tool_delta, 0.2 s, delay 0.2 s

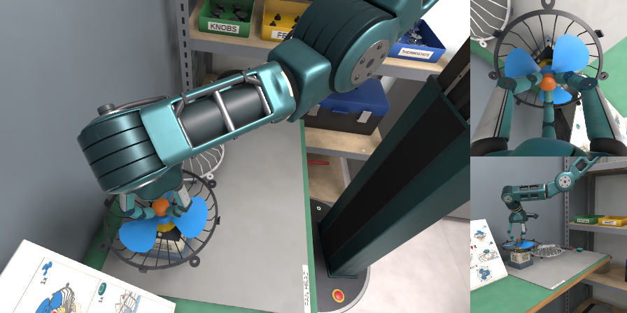R -98 427 228, -1 100 0, 13 0 -99, 23, tips 0 -20 153, 17 10 152, -17 10 152. Base. Camera 578, 6 77 63, 100 -8 0

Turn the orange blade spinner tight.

R499499499495496606485t500511495i488493494m510493494 B500500500
